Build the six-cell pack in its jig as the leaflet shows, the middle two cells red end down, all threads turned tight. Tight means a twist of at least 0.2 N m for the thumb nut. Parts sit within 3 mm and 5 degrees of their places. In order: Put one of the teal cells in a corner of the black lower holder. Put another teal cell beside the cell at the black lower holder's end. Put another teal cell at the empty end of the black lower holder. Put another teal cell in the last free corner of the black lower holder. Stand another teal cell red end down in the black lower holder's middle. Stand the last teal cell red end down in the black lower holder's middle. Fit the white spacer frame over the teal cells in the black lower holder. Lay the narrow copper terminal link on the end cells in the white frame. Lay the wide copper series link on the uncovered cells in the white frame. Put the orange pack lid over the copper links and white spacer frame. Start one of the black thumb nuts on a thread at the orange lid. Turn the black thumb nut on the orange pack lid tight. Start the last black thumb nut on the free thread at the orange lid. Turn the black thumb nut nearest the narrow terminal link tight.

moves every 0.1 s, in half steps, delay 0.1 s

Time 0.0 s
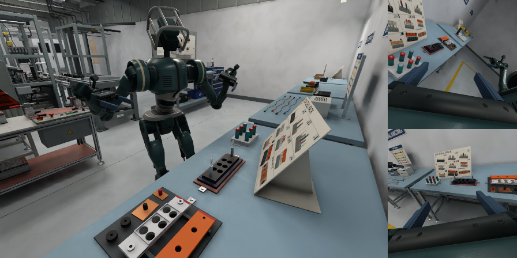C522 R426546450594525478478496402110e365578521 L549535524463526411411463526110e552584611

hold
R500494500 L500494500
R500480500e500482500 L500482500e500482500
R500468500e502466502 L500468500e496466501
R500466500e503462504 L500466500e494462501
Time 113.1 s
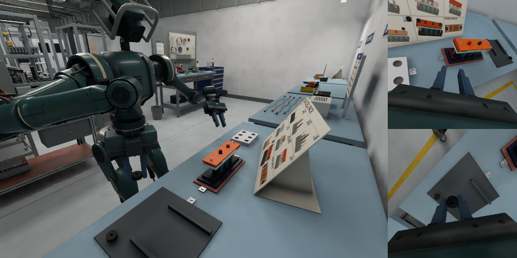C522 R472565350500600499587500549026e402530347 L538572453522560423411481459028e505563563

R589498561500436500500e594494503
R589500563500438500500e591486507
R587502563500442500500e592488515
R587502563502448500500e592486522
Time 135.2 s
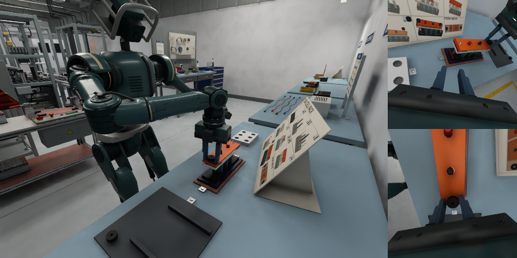C522 R519577386500600500596500472032e448528361 L538572453522560423411481459028e505563563

R500500500500390500500
R500500500500390500500
R500500500500392500500
R500500500502390500500
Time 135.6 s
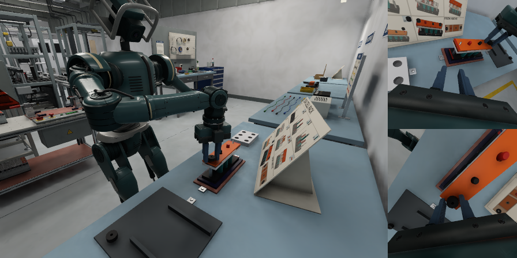C522 R519577386500600500585500553032e448526360 L538572453522560423411481459028e505563563

R500500500502390500500
R500500500500390500500
R500500500500398500500
R500500502500430500500
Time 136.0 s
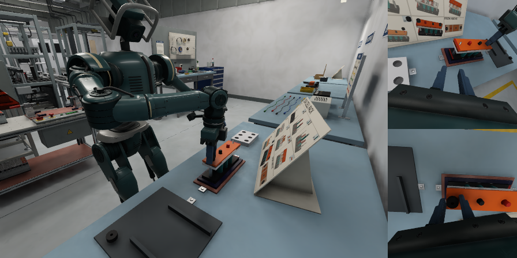C522 R519577386500600500520500598032e448525360 L538572453522560423411481459028e505563563

R500500500500464500500
R500500500500486500500
hold
hold
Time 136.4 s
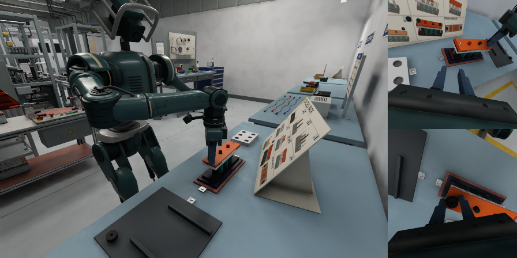C522 R519577386500600500503500600032e448525360 L538572453522560423411481459028e505563563

R500500500500500500482
hold
hold
hold
hold
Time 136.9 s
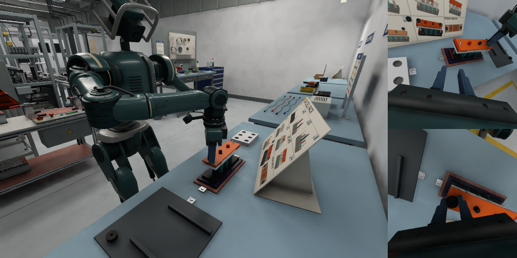C522 R519577386500600500503500600026e448525360 L538572453522560423411481459028e505563563

hold
R498500500500548500500
R498500500500594500500
R500500500500608500500
R500500500500608500500
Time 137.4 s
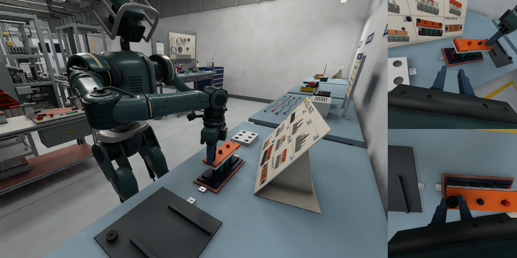C522 R519577386500600500555500583026e448525360 L538572453522560423411481459028e505563563

R500500500500610500500
R498500500500610500500
R498500500500610502500
R498500500500610502500
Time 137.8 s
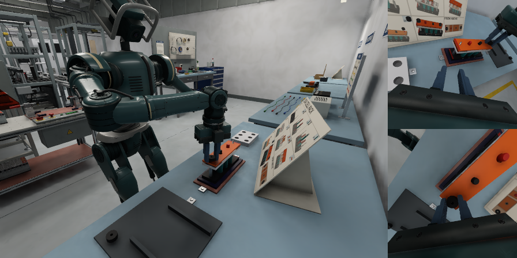C522 R519577386500600500599500515026e448527360 L538572453522560423411481459028e505563563

R498500500498610502500
R498500500498610502500
R498500500500610502500
R498500500500610502500
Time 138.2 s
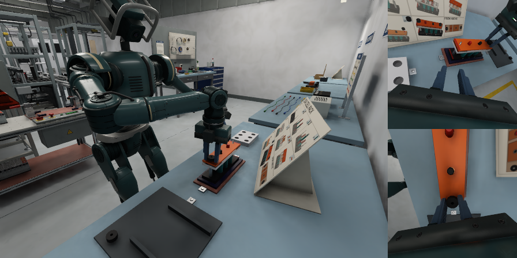C522 R519577386501600500577500437026e448528361 L538572453522560423411481459028e505563563

R498500500500608502500
R498500500500610502500
R498500500500610502500
R498500500500610502500
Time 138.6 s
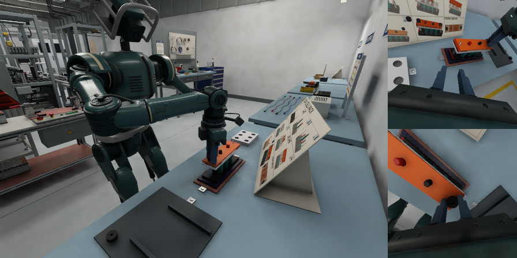C522 R519578386501600500505500400026e448530361 L538572453522560423411481459028e505563563

R498500500500610502500
R498500500500610502500
R498500502500610502500
R498500502500610502500
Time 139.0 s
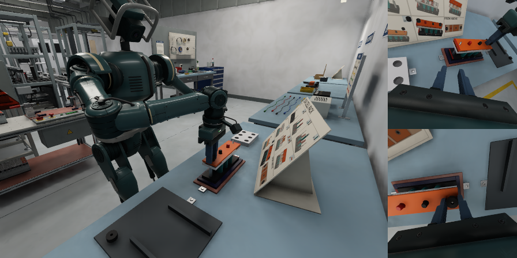C522 R519578386501600500438500422026e448532361 L538572453522560423411481459028e505563563

R498500502500610502500
R498500502500608502500
R498500502500610502500e501516506
R498500502500610502500
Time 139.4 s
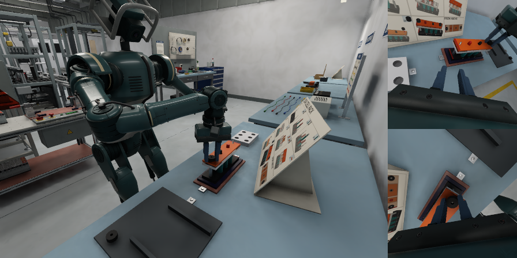C522 R519578386501600500400501504026e448535362 L538572453522560423411481459028e505563563

R498500502500610502500
R498500502500604502500
R498500502500574502500
R500500502500538502510
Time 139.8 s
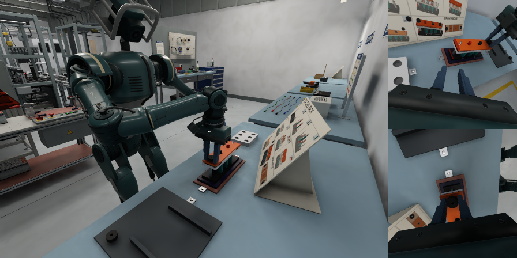C522 R519578386501600500428501569026e448537363 L538572453522560423411481459028e505563563

R500500502500516502506
hold
hold
R500498500500492500500
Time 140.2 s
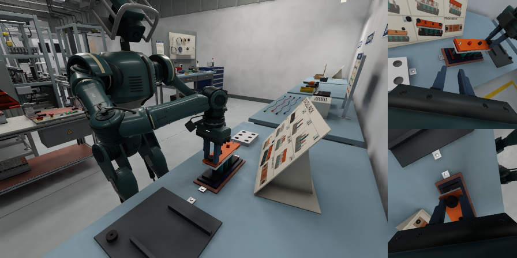C522 R519578386500600500433500574032e449538364 L538572453522560423411481459028e505563563

R500498500500456500500
R500500500502420500500
R500500498502402500500
R500500498500398500500
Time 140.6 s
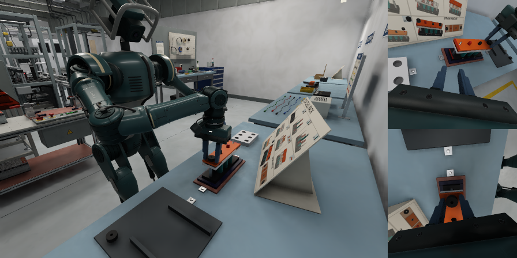C522 R519578386500600500405500532032e448536363 L538572453522560423411481459028e505563563

R500500500500400500500
R500500500500398500500
R500500500502398500500
R500500500502398498500
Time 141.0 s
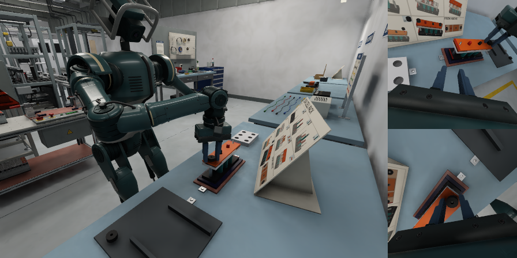C522 R519577386499600500410500457032e448533362 L538572453522560423411481459028e505563563

R500500500500398498500
R500500500500400500500
R500500500500398500500
R500500500502398500500
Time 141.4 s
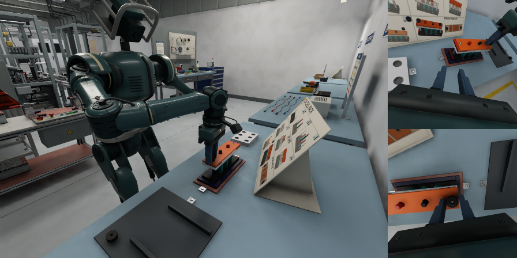C522 R519578386500600500466500406032e448531362 L538572453522560423411481459028e505563563

R500500500502398500500
R500500500500398500500
R500500500500400500500
R500500500502398500500
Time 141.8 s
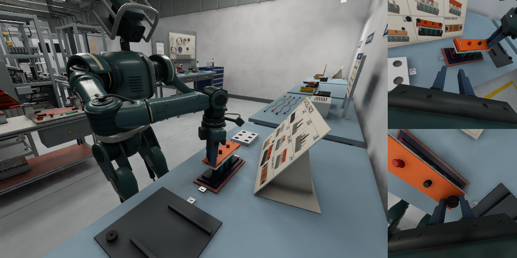C522 R519578386500600500541500409032e448529361 L538572453522560423411481459028e505563563

R500500498502400498500
R500500500500400498500
R500500500500398500500
R500500502500398500500
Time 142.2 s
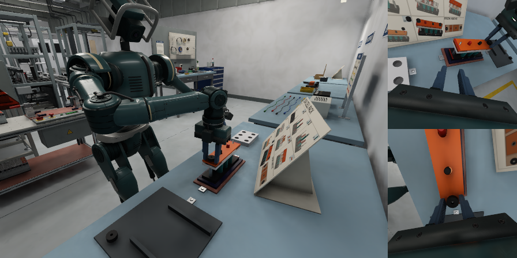C522 R519578386500600500593500464032e448528361 L538572453522560423411481459028e505563563

R500500500500400500500
R500500500500400500500
R500500500502398500500
R500500500502404500500
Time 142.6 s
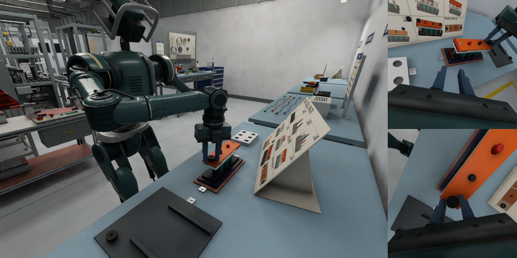C522 R519578386500600500592500539032e448526360 L538572453522560423411481459028e505563563

R500500500500432500500
R500500500500466500500
R500500500500488500500
hold
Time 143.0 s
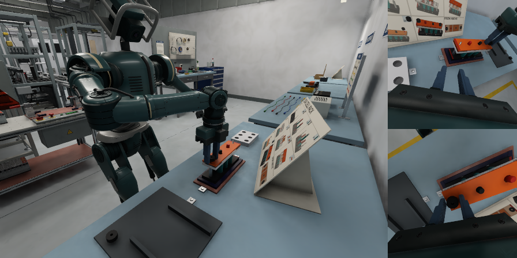C522 R519578386500600500574500567032e448526360 L538572453522560423411481459028e505563563

hold
R500500500500500500482
hold
hold
hold
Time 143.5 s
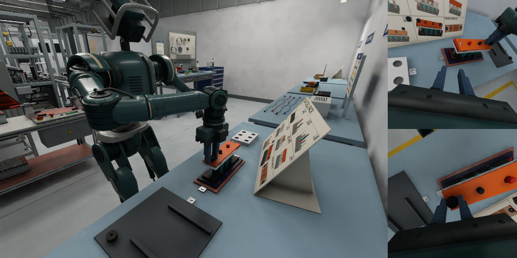C522 R519578386500600500574500567026e448526360 L538572453522560423411481459028e505563563

hold
hold
R500500500500544500500
R500500500500586500500
R500500500498600502500
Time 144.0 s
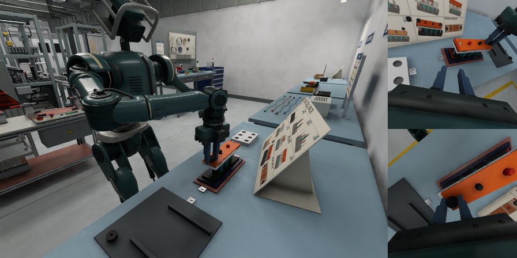C522 R519578386500600500592500540026e448526360 L538572453522560423411481459028e505563563

R500500500498600502500
R498500500500600500500
R498500500500602500500
R498500500500602502500
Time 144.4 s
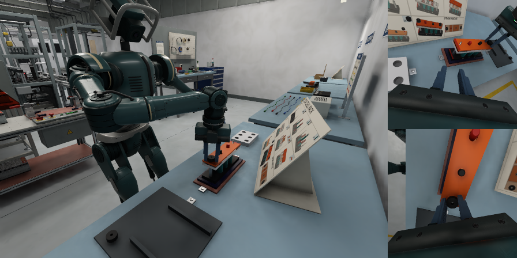C522 R519578386501600500594499466026e448528360 L538572453522560423411481459028e505563563

R498500500500602502500
R498500500498600502500
R498500500498602502500
R498500500500602502500
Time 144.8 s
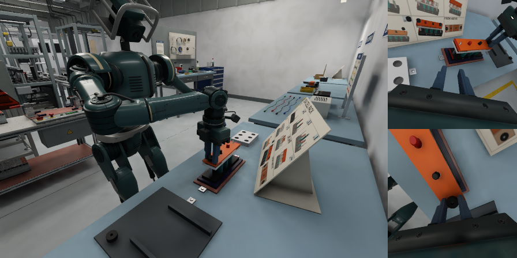C522 R519578386500600500543500410026e448529361 L538572453522560423411481459028e505563563

R498500500500602502500
R498500500500600502500
R498500500500600502500
R498500502500602502500
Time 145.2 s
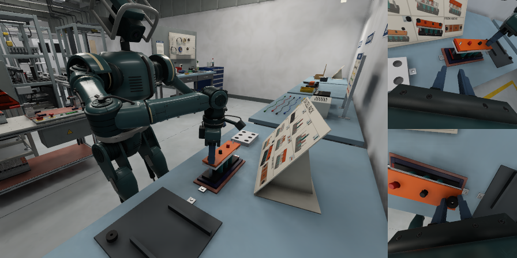C522 R519578386500600500468500405026e448531361 L538572453522560423411481459028e505563563

R498500502500600500500
R498500502500600500500
R498500502500602502500
R498500502500602502500
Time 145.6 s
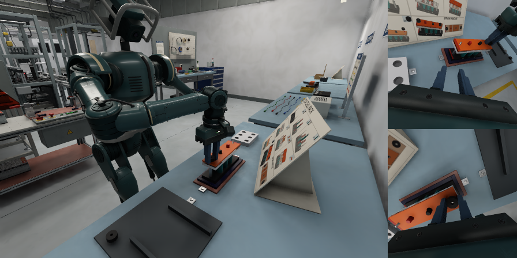C522 R519578385500600500411500454026e448533362 L538572453522560423411481459028e505563563

R498500502500602502500e501516506
R500500500498602500500
R500500500498598500500
R500500500500568500500
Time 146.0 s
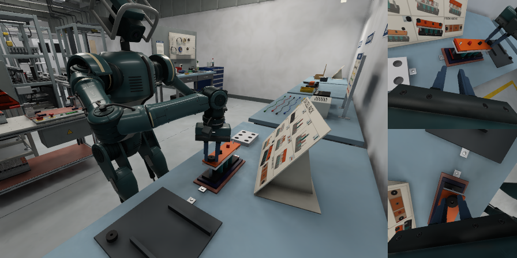C522 R519578386500600500404500527024e448536363 L538572453522560423411481459028e505563563

R498500500500536500500
R498500498500516502500
hold
hold
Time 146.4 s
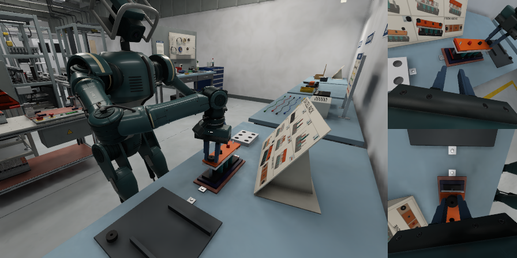C522 R519578386500600500409500541024e448536363 L538572453522560423411481459028e505563563

hold
hold
R498500498500502500510
R498500498500502500509
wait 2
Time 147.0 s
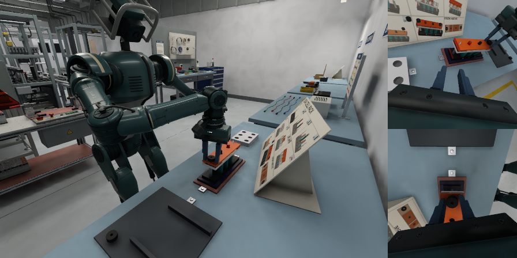C522 R519578386501600500409500542033e448536363 L538572453522560423411481459028e505563563

R500498502
R500486502
R498472498500496500500
R485462486500484500500
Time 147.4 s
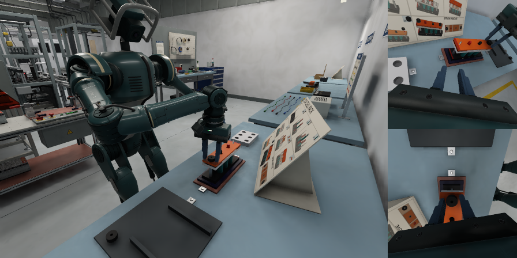C522 R519575386500600500409500541033e448535363 L538572453522560423411481459028e505563563

R468460471500468500507e472466471
R446476453500448500500e445466457
R427494438500430500500e422482453
R419504434500420502500
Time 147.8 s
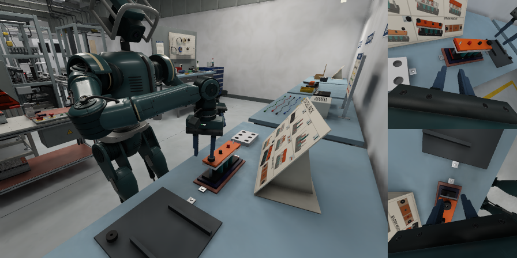C522 R507569376501600500400501505040e437529354 L538572453522560423411481459028e505563563

R419506434500420500500
R418506432500420500500
R418506430500420502500
R418504432500424502500
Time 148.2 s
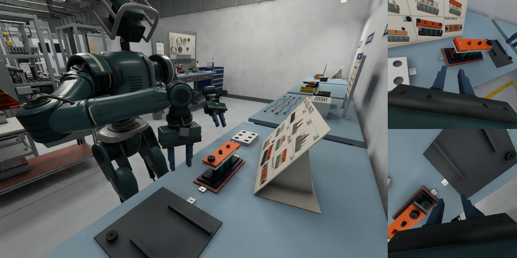C522 R489571361500600499415500447040e416528348 L538572453522560423411481459028e505563563

R418504432500430500500
R418504432500434500500
R418504432500436500500
R418508432500438500500
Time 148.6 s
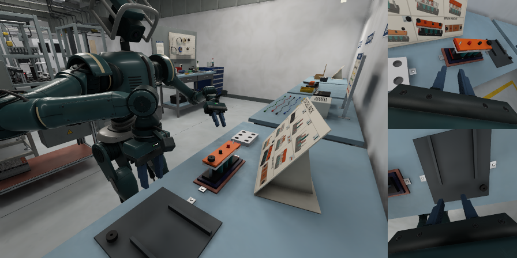C522 R471572346501600499452500412040e396524346 L538572453522560423411481459028e505563563

R420512433500440500500
R427532438500446500500
R440552450500454500500
R459568467500468500500
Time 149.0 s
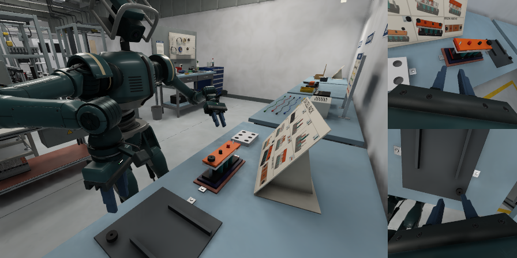C522 R455579332501600500491500400040e382520349 L538572453522560423411481459028e505563563

R478572482498484500500
R493558493498494500500
R500538500500498500500
R500520500
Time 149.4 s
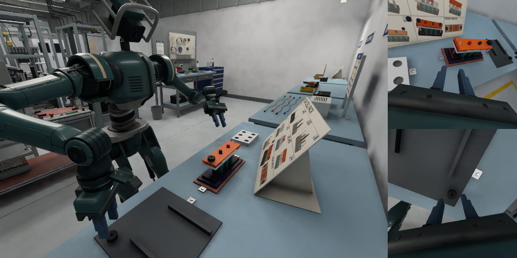C522 R453591330501600499499499400040e381522349 L538572453522560423411481459028e505563563

R500510500
R500506500
hold
hold
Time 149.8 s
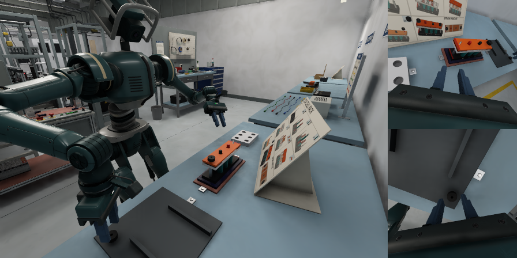C522 R453593330500600499499499400040e381522349 L538572453522560423411481459028e505563563

hold
R500508502500500500495
R500516502
R500524500
R500528500
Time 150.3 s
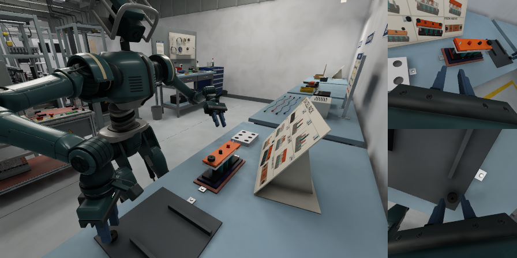C522 R453596330500600499499499400035e382523349 L538572453522560423411481459028e505563563

R500524500
R498518500
R500510500
hold
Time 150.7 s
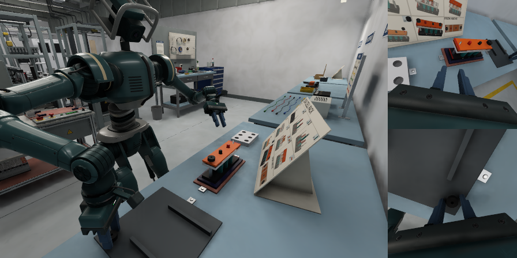C522 R453600330500600499499499400035e383524349 L538572453522560423411481459028e505563563

hold
R498500500500500500479
hold
hold
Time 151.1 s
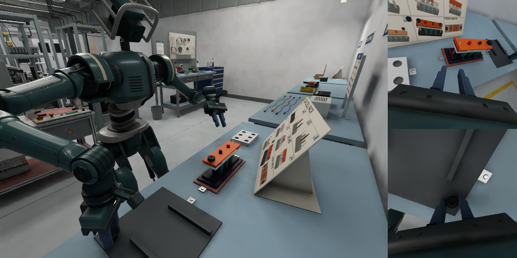C522 R452600330501600499499499400025e382524349 L538572453522560423411481459028e505563563

hold
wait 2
R500486500
R500468500
R502442500
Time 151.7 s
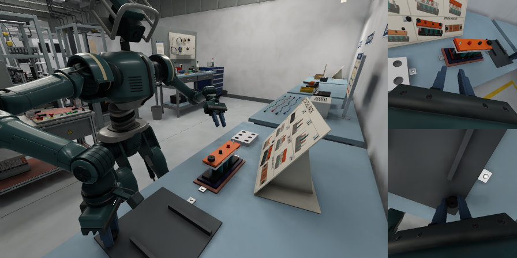C522 R452598330500600499499499400024e382523349 L538572453522560423411481459028e505563563

R502420502
R507406505500494502500
R514404510500486502500
R524418520500474500500
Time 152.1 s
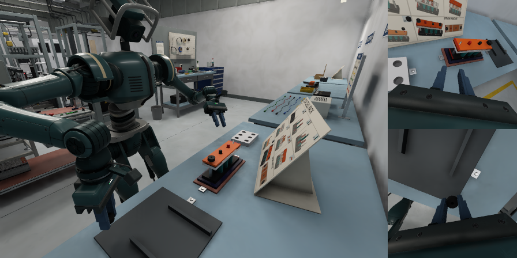C522 R453580331500600499502499400024e381520349 L538572453522560423411481459028e505563563

R534434530500462500500
R549450546500446500500e543500488
R562464558502430502500
R571478566500420502500
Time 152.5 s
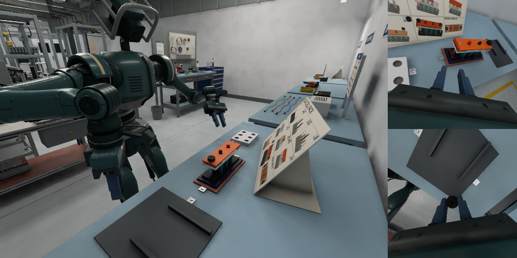C522 R460568338501600499529499404024e386520348 L538572453522560423411481459028e505563563

R576492571500414500500
R579498573502412500500
R579500573502412500500
R578500571500412500500
